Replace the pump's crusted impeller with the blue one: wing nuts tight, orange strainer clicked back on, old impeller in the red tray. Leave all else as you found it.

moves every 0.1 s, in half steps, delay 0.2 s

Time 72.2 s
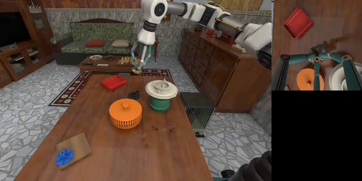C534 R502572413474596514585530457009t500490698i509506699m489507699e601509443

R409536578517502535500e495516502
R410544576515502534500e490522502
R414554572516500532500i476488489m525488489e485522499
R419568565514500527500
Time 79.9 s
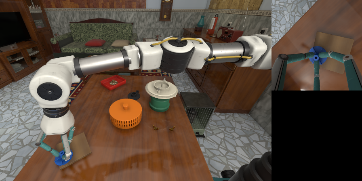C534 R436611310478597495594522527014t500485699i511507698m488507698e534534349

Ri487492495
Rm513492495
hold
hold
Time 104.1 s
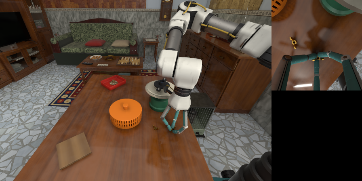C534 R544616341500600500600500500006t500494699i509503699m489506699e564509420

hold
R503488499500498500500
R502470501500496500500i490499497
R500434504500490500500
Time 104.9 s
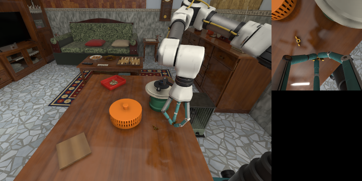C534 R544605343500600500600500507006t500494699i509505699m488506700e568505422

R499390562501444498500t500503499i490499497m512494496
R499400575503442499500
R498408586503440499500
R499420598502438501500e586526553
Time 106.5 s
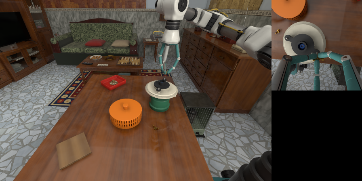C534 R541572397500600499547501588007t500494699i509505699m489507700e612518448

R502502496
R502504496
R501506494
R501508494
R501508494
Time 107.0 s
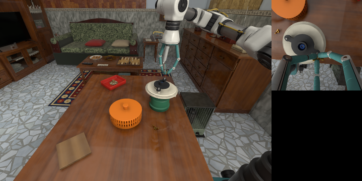C534 R541572397500600500547500588007t500494699i509505699m489507700e612518448

R502508496
R502508496i490499497m513494495
R502510496
R502510496
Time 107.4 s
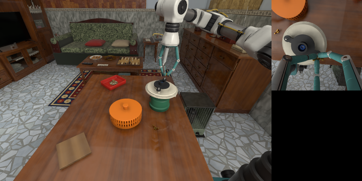C534 R541574396500600500547500588007t500494699i509505699m489507700e612518448

R501510498
R501508498
R503508499
R504508497
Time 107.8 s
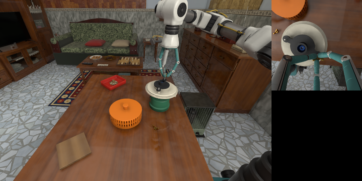C534 R541576396500600500547500588007t500494699i509505699m489507700e612519448

R504506497
R502506496
R501506498
R501506498
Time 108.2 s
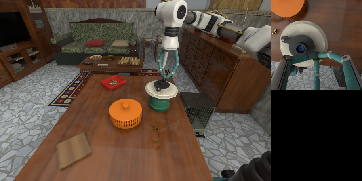C534 R541578396500600500547500588007t500494699i509505699m489507700e612520448

R502504496
R502502496
hold
hold
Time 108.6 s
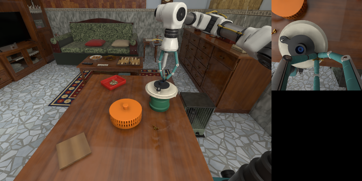C534 R541580396500600500547500588007t500494699i509505699m489507700e612520448

R505498503500516500500
R508498506500534500500e515500501
R509498504500558500500
R505498503500574500500
R506498501500586500500
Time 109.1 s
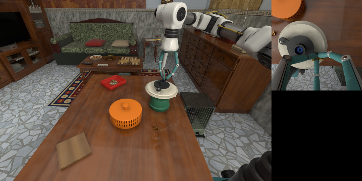C534 R541580397500600500551500586007t500494699i509504699m489506700e613520448

R504498500501586498500t500503499i492501498m509496497
R506498501501562498500t500501500i497501500m503499499
Rt500500499i500501500m499500500
R505498498t500499500i501502500m498501500
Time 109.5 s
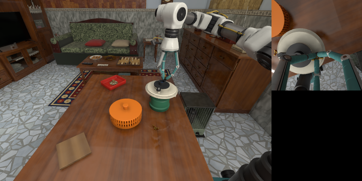C534 R541580397499600500583501556007t500492699i510502699m490506699e614520448

Ri501502500m498501500
Rt500499500i502503500m498502500
Rt500494499i504505500m495503500
Rt500486499i510510500m491505500
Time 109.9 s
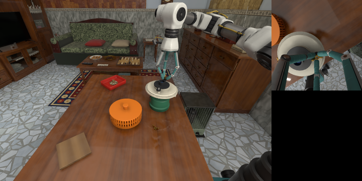C534 R542580397500600500593500538012t500489700i512502699m488507699e613520448

Rt500487500i512513500m492505500
Rt500493500i510512500m496502500
Ri501502500
Ri497497500
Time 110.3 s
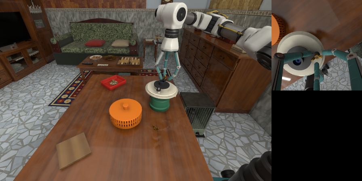C534 R542580397500600500593500538034t500477699i521511699m480512699e613520448

hold
hold
hold
R508494511500504500500
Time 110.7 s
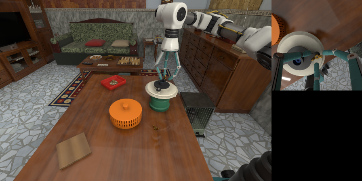C534 R542580397500600500593500538037t500475699i522512699m479512699e613520448

R516490523500506500500
R523490531
R525492530
R529496523502502501500
R533498514
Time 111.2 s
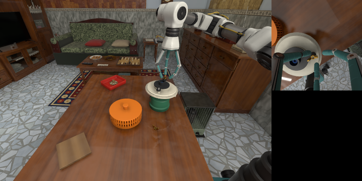C534 R544579401500600500593500536036t500475699i522512699m479512699e617522449

R537498498
R536498486500502500500
R529498472t500503500
R519498465
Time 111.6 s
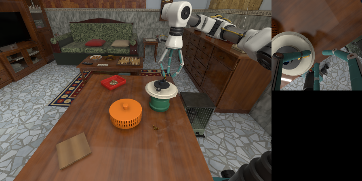C534 R548579404500600500594500535037t500474699i522512699m479512699e622526450

R503498461
R490498462500502500500
R477496469
R469496481t500498501
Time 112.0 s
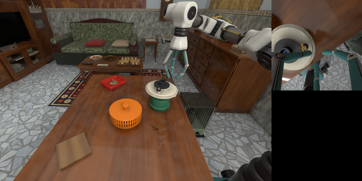C534 R552579399500600500594500534035t500477699i522512699m479512699e622526450

R465498494e480482495
R467498508t500496501e488486497
R474498521500502500500t500496501
R485498531t500496501
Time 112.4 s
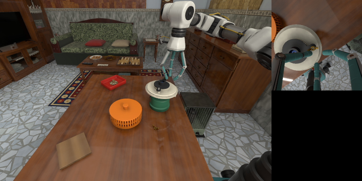C534 R548579396500600500594500533034t500479699i522512699m479512699e616522449

R500498533
R513498533t500499500
R525498526502502501500
R535498515t500502499
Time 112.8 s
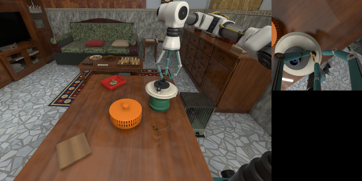C534 R544579399500600500595500532037t500474700i522512699m479512699e617521449

R538498500t500504499
R537496487500502500500
R530496475t500505498
R519498465
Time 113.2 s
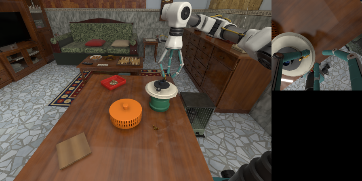C534 R549579404500600500595500531039t500472700i522512699m479512699e622525450

R504498460t500504499
R492498461t500502500
R480496468500502500500
R470498479t500498501
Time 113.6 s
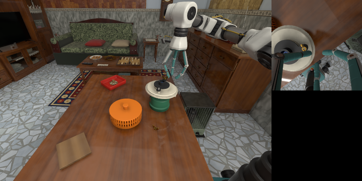C534 R552579400500600500595500530035t500477698i522512699m479512699e622525450

R465498494t500496501
R466498506t500494501
R473498520t500494501
R483498530500502500500t500495501
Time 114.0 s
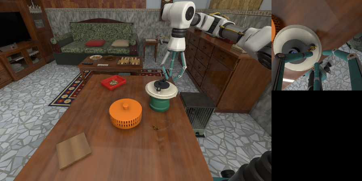C534 R548579396500600500595500530033t500480698i522512699m479512699e616522449

R499498535t500496501
R513498533t500498501
R525498526501502503500
R535498515t500502500
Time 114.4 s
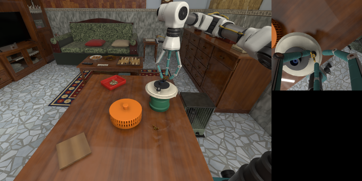C534 R544579400500600500596500529038t500473700i522512699m479512699e616522449

R538498500500502500500t500504499
R537498487t500505499
R530498475t500506499
R521496466t500506499
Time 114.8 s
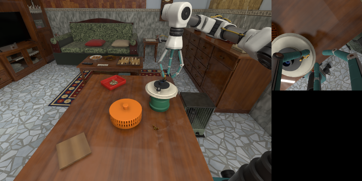C534 R549579404499600500596501528039t500471701i522512699m479512699e622526450

R506496461500502500500
R492496461
R480498468
R470498479
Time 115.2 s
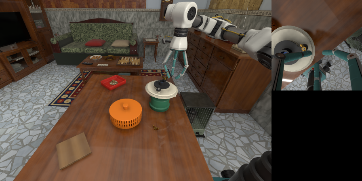C534 R553579399500600500596500527035t500478699i522512699m479512699e622526450

R465498494500502500500t500497501e480480495
R466498506t500495501
R473496520t500494501
R484498528t500495501
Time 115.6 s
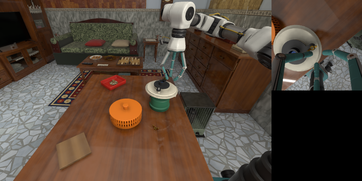C534 R548579395500600500596500527033t500480699i522512699m479512699e616522449

R497498534t500496501
R510498534502502501500
R525498527
R534498517t500502499
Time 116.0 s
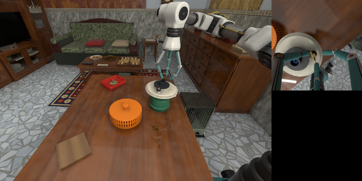C534 R544579400500600500597500526038t500474700i522512699m479512699e616521449

R539498501500502500500t500504499
R537498489t500505499
R530498475500502500500t500505499
R521498466t500505499
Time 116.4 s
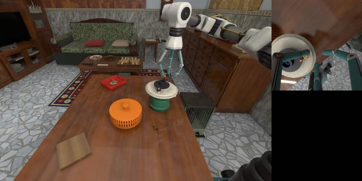C534 R548579404500600500597500525039t500471700i522512699m479512699e622525450

R508498461t500504499
R495496460
R480496468500502500500
R469496476
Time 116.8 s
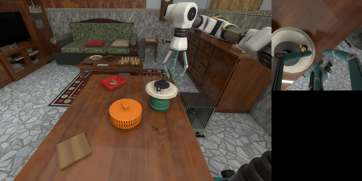C534 R553579400500600500597500524036t500477699i522512699m479512699e622526450

R466498492t500497500
R467498504t500495501
R473498518t500494501
R482498527500502500500t500495501
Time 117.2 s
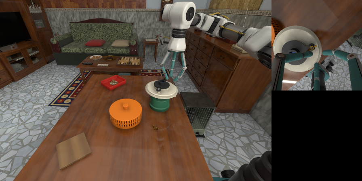C534 R549579395500600500597500523033t500481698i522512699m479512699e616522449

R498498532t500496501
R507498528
R498496504t500500501
R482496478e481478493
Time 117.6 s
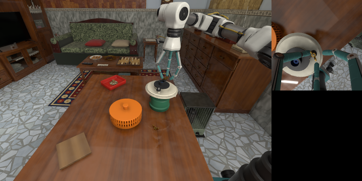C534 R544579399500600500597500523037t500474699i522512699m479512699e616522449

R478496472t500503500
hold
hold
Rt500501499
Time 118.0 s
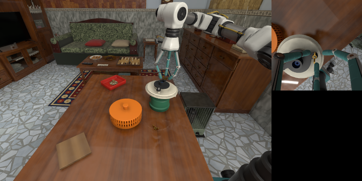C534 R542579398500600500597500522037t500474700i522512699m479512699e614520448

hold
hold
R502498496500492500500
R503496499500478500500t500502500i498499500m502499500
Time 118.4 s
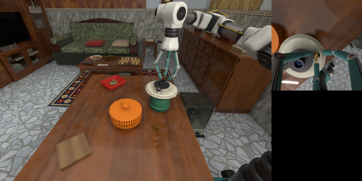C534 R542579398500600500597500522036t500476699i522512699m479512699e613519448

R500498504500440500500t500504500i493496500m504498500
R499498511500412500500t500504500i492496500m504498500
R502498510500436500500t500504500i496498500m500501500
R502496505499484502500t500504500i497499500m498501500
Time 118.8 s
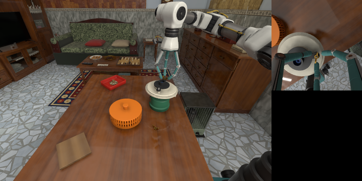C534 R542579398500600500593500536032t500478699i519511699m480511700e614519448

R504496500500522500500t500501500i501500500m500499500
R505498498500540500500t500504499i493496498m509494498
R506498496500566500500t500501500i499499500m502499500
R509498495500594500500t500502501i500500501m503498501
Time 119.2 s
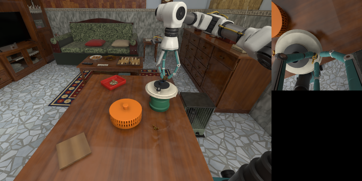C534 R542579400500600500585500553024t500482699i514508699m481510699e615521449

R509496495502612501500t500506498i494496498m507496498e510502503
R508496493500618500500t500501500i501501500m501499500e508500502
R506498492500620500500i502501501m500499500e508500502
R509498491500620500500t500499501i505503502m496501502e506500501
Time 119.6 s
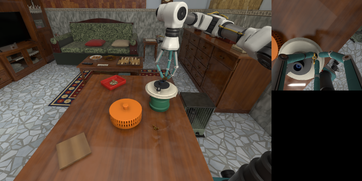C534 R543579399500600500600500499012t500486699i509505698m489507698e615521449

R506498492500620500500e504498500
R504498491500620500500m496500501
R503498490500620500500
R501498489500618500500m497499500
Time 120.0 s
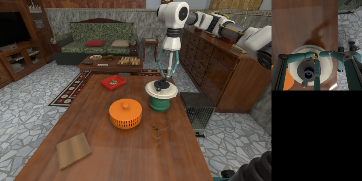C534 R544579398500600500574500433018t500484700i513508700m488509700e616520449

R500496491500604500500m497498500
R500496491500588500500
R499498493500576500500t500502499m496497500
R498498495500572500500
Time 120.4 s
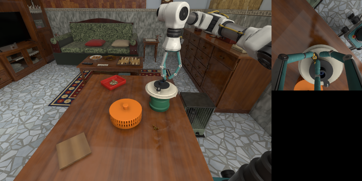C534 R544579397500600500515500401019t500483700i513508700m488510699e615520449

R498498495499572502500t500503499m495496501e505494498
R498496495499572502500t500504499
R498496495500572500500m494495501
R497498496500568500500t500505499m493494501
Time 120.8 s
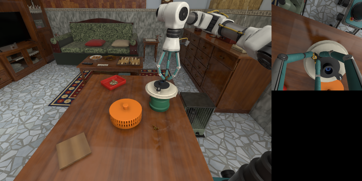C534 R543579396500600500471500404019t500482700i513508700m489510699e614519448

R499498497500548500500
Rt500506499m492493501
Rt500507498m491492501
Rt500508498m490492500
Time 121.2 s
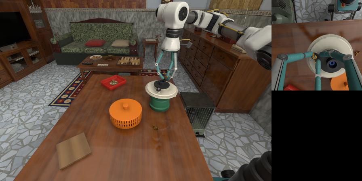C534 R542579396500600500439500420019t500482700i513508700m490510700e613518448

Rm490491500
Rt500508498m490491500
Rm490490501
Rt500508498m489490501
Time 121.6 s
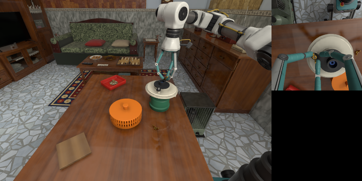C534 R543579396500600500439500421019t500483700i513508700m489510699e613518448

R503496499500494500500
R503498499500470500500t500509497m489490500
R504496500500452500500t500505497i503502500m486491500
R504488500500460500500t500498498i508505500m481496500
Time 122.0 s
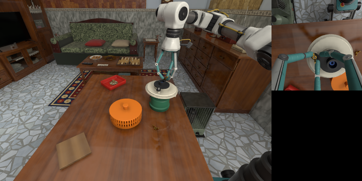C534 R543579396500600500441500419019t500484700i513508700m487509700e614518448

R502478501t500495499i507504500m483498500
R495468506t500494500m485499500
R494466508t500495501m500503500
R495474506t500496501m509506500
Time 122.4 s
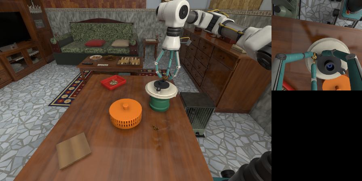C534 R543577396500600500459500409037t500481698i520512700m469505700e614518448

Rm511505500
hold
hold
R493492468502496501500t500499501i501501500m501501500
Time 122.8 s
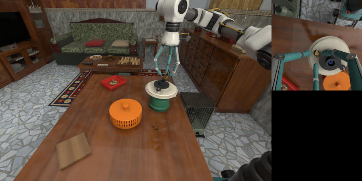C534 R542574398500600500459500409036t500476699i521512700m477512700e613517448

R484486437502492501500
R473484400500482500500t500499500e430446471
R466488381500472500500e418440463
R464494372500464500500e407442453
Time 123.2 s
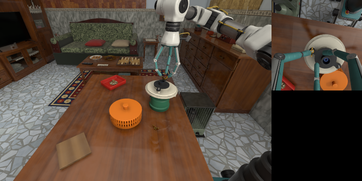C534 R540572392500600501461500408037t500475700i522513700m479513700e610514447

R463500369500460500500e403448444
R463508371497458501500e403458438
R463518373497456501500
R468540382497456501500
